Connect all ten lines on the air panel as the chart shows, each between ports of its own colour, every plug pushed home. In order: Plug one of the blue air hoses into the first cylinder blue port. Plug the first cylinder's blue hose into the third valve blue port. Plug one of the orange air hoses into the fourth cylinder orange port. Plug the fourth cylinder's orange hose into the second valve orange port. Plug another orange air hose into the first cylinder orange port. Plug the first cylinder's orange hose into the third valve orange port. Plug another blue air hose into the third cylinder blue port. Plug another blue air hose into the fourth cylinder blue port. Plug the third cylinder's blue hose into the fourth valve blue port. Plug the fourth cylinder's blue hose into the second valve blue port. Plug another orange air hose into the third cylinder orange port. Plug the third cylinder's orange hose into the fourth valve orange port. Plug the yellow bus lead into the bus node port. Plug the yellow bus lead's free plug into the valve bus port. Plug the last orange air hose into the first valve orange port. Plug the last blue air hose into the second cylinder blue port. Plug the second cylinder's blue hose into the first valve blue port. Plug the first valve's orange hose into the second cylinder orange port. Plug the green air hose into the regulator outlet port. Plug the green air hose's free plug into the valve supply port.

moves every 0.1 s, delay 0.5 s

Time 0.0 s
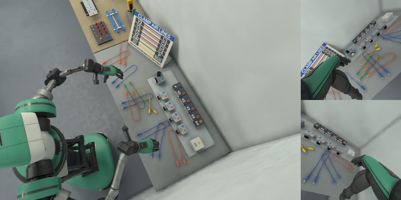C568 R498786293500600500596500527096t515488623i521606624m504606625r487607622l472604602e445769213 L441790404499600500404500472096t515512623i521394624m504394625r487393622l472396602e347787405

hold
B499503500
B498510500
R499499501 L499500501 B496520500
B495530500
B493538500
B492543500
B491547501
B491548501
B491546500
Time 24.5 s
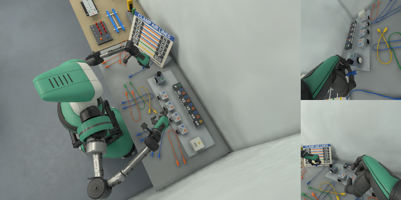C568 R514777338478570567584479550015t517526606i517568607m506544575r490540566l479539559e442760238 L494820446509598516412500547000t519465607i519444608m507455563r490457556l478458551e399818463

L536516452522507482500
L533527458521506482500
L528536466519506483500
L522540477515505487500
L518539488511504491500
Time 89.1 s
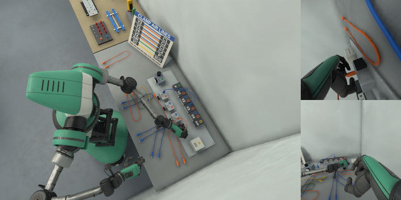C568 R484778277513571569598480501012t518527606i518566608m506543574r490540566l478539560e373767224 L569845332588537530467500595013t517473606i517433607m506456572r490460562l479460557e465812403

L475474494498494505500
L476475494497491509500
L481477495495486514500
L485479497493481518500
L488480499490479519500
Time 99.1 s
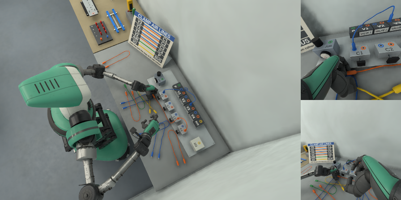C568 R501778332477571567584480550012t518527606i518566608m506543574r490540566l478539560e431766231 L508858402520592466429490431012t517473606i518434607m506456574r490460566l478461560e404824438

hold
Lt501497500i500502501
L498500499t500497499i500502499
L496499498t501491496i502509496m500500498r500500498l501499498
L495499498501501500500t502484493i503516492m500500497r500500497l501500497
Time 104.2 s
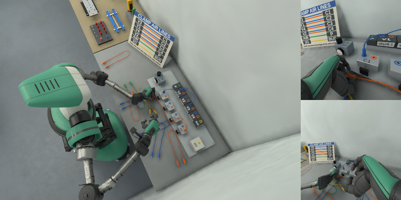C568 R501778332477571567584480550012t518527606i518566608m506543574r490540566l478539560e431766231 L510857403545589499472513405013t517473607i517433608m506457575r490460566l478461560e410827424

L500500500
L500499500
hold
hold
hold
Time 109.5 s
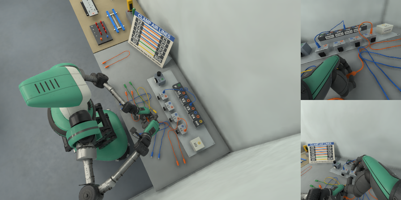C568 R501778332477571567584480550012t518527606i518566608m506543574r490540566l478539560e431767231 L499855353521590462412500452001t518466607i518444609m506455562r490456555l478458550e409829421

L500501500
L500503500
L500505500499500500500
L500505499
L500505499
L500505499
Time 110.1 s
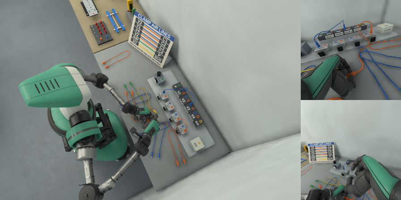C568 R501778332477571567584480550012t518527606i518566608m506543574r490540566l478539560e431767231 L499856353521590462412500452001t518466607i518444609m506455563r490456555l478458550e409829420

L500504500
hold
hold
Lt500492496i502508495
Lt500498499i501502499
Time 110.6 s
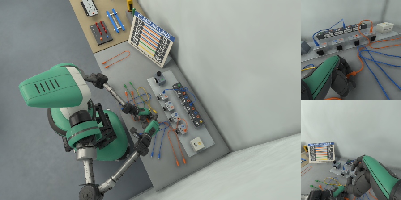C568 R501778332477571567584480550012t518527606i518566608m506543574r490540566l478539560e431767231 L499858352521590461412500452001t518466607i518444609m506455563r490456555l478458550e408829420

Lt500501500i500499500
Lt500502500i499498500
Lt500502500i499498500
Lt500503500i499497500
Lt500506500i499492499m500501503r500502502l500501501
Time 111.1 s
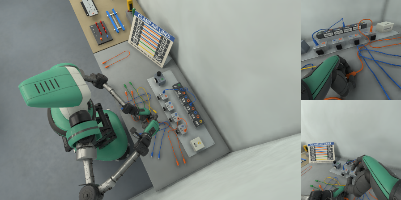C568 R500778332477571567584480550012t518527606i518566608m506543574r490540566l478539560e431766231 L499859352521590461412500452001t518466607i519444609m506455563r490456555l478458550e408830420

Lt499510500i499488499m500501506r500501503l500501503
Lt499509500i499489499m500500506r500502506l501502506
Lt499504499m500500506r500501504l501501504
Lm500500505r500503504l501502504
Lm500501504r500502504l501501503
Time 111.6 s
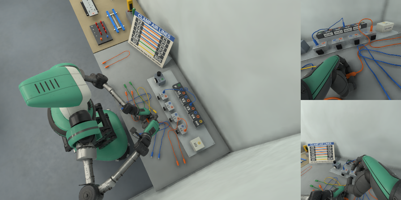C568 R501778332477571567584480550012t518527606i518566608m506543574r490540566l478539560e431767231 L499859352521590461412500452005t518469607i518442609m506455563r490456555l478458550e408830420

hold
Lr500500502l500500502
Lm500500501r500499502
Ll500500501
hold
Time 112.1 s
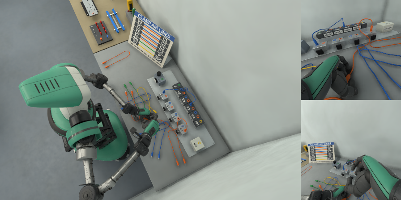C568 R501778332477571567584480550012t518527606i518566608m506543574r490540566l478539560e431767231 L499859352521590461412500452021t517478606i517428608m506456571r490459561l478461556e408830420

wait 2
L500498500
L499494500
L499489500
L500486501
L500484500
L500485500e506495502
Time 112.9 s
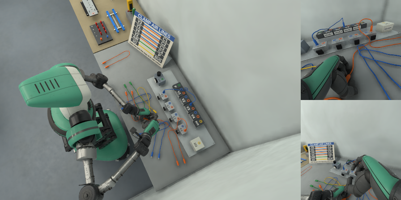C568 R501778332477571567584480550012t518527606i518566608m506543574r490540566l478539560e431767231 L499859352521590461412500452021t516478606i517428608m506457574r490460566l479461559e408830420

L500489500
L500493500
hold
hold
hold
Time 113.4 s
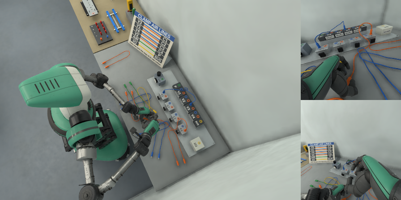C568 R501778332477571567584480550012t518527606i518566608m506543574r490540566l478539560e431767231 L499853352521590461412499452021t516478606i517428608m506457574r490460566l479461559e409829420

R499505502499498500500 L500496500t500496500i500504500
R499512504498496500500 L499491502t501495500i501505500
R498524508497492500500 L497481507500500499500
R498535511496489500500 L494473514500501498500t501500500i500501499
R497546515494485500500 L488465525499502497500t500497499i500505498m500500499r500500499l500500499
R496554518492482500500 L483462536498502497500t500501500i500501500m499500500r500501500l501500500e487494534
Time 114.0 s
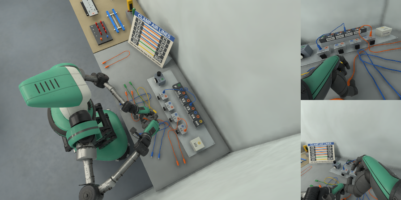C568 R501778332477571567584480550012t518527606i518566608m506543574r490540566l478539560e431767231 L499851352521590461412500452021t516478606i517428608m506457574r490460566l479461559e411828421

R495557520492481499500 L479462546497502496500t500498500i501502500r500501500e480493541
R495558519492481498500 L476463551497503496500t500500501i500498501m500500501r500500501l500500501e473492543
R495558519492481497500 L474463552498503496500e468491542
R494558519492481497500 L475462551498503495500e467487541
R494557518493482497500 L476461551497503495500
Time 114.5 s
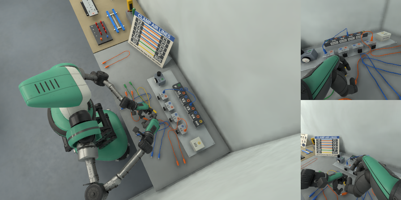C568 R499792336466575557575484565012t518527606i518566608m506543574r490540566l478539560e439768233 L497840358523589460412502453013t518474606i517434607m506457574r490460566l479461559e409827426

R495556517494483497500 L476461551497503496500
R496550514495486497500 L475459551497503496500
R496545510496490497500 L475460551497503496500
R498535505498495498500 L474461551497503496500
R499526502499498499500e506506509 L473463551497503496500
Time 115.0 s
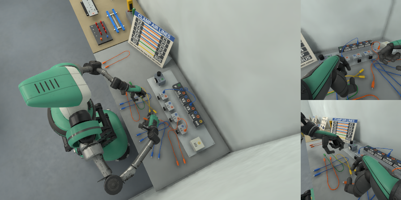C568 R496823345453583531547494588012t518527606i518566608m506543574r490540566l478539560e458775243 L485819383529585455410507456012t517473607i518434608m506457575r490460566l479461560e395822447

R500516500 L469467551497503495500
R500509501500500499500 L466470552497503495500e443485504
L464475551497503496500e455504492
R500501500 L463478550497503496500e472519483
L465480547497503496500
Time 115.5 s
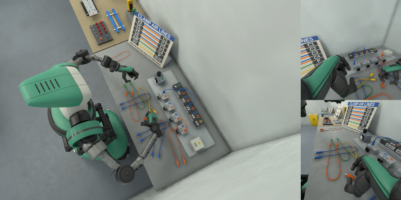C568 R494849351451586514526500597012t518527606i518566608m506543574r490540566l478539560e469785255 L472798409533580449409512460012t517473607i518434608m506457575r490460566l478461560e374811464

L468483542497502497500
L476488531498502498500
L485492520
L493496510
hold
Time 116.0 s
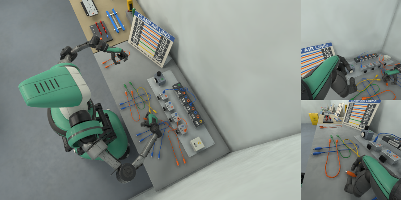C568 R494854351452587513526500597012t518527606i518566608m506543574r490540566l478539560e470785256 L454783435537574444409518464012t517473607i518434608m506457575r490460566l478461560e350808463

L500500501
hold
hold
R501500501
R502501502500499500500
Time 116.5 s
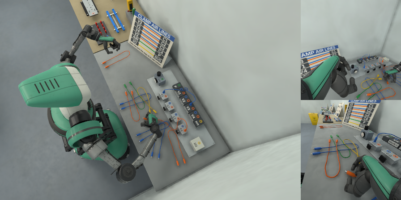C568 R494854351452587513526500597012t518527606i518566608m506543574r490540566l478539560e470785256 L443777449538571441408521466012t517473607i518434608m506457575r490460566l478461560e348813459

R503502504
R503502504500498500500
R503502504
R504502503
R502503502500499500500
R501504501
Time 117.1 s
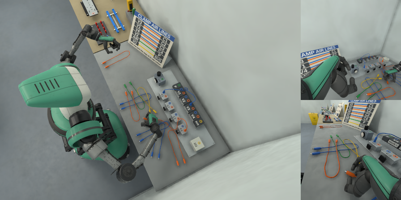C568 R495854352452587513525500597012t518527606i518566608m506543574r490540566l478539560e470786257 L443777449538571440408521466012t517473607i518434608m506457575r490460566l478461560e348813459

R500505500
R499505500
R499506500
R500506500
R500505500
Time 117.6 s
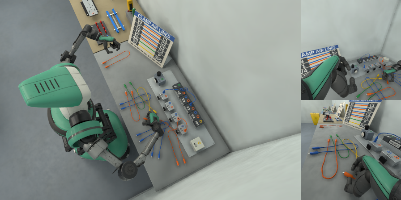C568 R496855353451587512523500597012t518527606i518566608m506543574r490540566l478539560e472787259 L443777449538571440408521466012t517473607i518434608m506457575r490460566l478461560e348813459

R500505500
R500506500
R500499500t499500500i499501500m500501501
hold
hold
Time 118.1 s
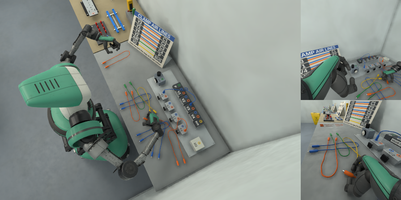C568 R496858353451586511523500597012t518527606i518566608m506543574r490540566l478539560e472788260 L443777449538571440408521466012t517473607i518434608m506457575r490460566l478461560e348813459

hold
hold
hold
hold
Rt500505500i500495500
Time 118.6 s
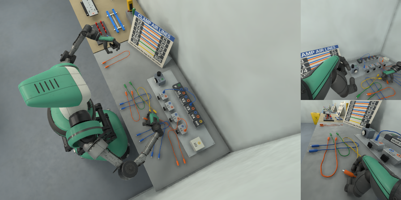C568 R496859354451587511523500597013t517527606i517566608m506544574r490540566l478539560e472789260 L443777449538571440408521466012t517473607i518434608m506457575r490460566l478461560e348813459

hold
Ri501495500
Ri500495500
Rt500501500i500495500
Rt500502500i500495500
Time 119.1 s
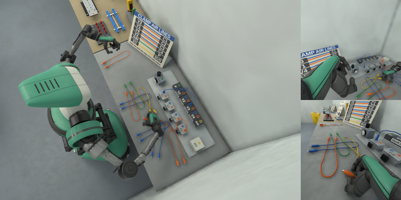C568 R496859354451587511523500597013t517527606i517567608m506544575r490540566l478539560e472789260 L443777449538571440408521466012t517473607i518434608m506457575r490460566l478461560e348813459

Rt501503500i501495500
R500501499t501502499i501497498m500500499
Rt501510494i502490493m500500497r500501498l501501498
Rt502518489i504483488r500500497
Rt503521487i505480486m500500497l501501497
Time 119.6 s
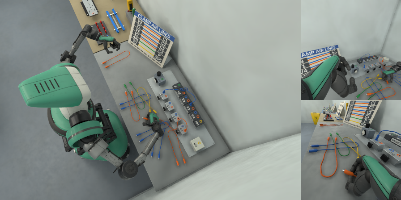C568 R496859354451587511523500597004t517532606i518559608m506544575r490540566l478539560e472789260 L443777449538571440408521466012t517473607i518434608m506457575r490460566l478461560e348813459

R500501500t503520488m500500497r500500497
Rm500500497r500500497l500500498
Rt503521488m500500497r500500497l500500498
Ri505479486m500500497r500500497l500500498
hold
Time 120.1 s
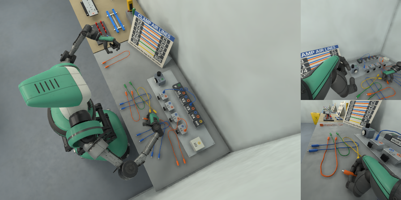C568 R497859353451587511523500597001t518535605i519557607m506544572r490540564l479540558e472789260 L443777449538571440408521466012t517473607i518434608m506457575r490460566l478461560e348813459

R499501500t503521487m500500497r500501497l500501498
hold
Ri505479485m500500497l500501498
R500499500m500501498r499501499l500501498
R500497500
